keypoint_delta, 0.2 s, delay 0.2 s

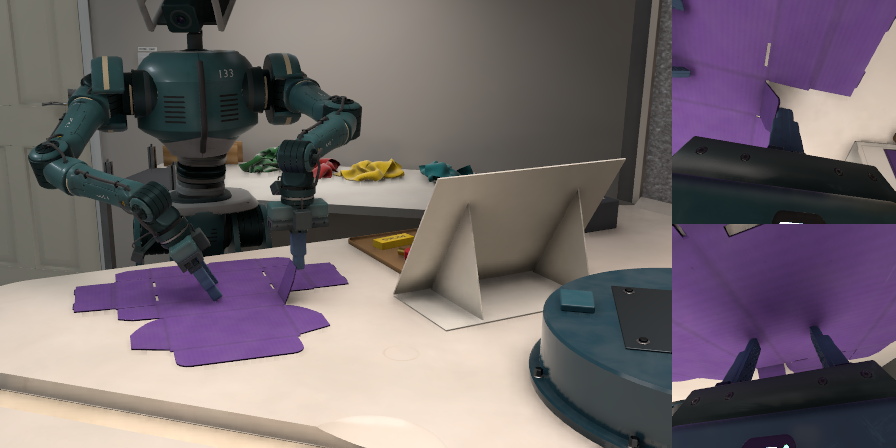R -245 524 1436, 50 86 12, -25 0 97, 70. L -75 473 1432, 0 100 0, 96 0 29, 0. Base. Camera 542, 0 27 96, 100 1 0

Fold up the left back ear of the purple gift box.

R501509501498501504500500495 L466512488483500495483497495 B500500500
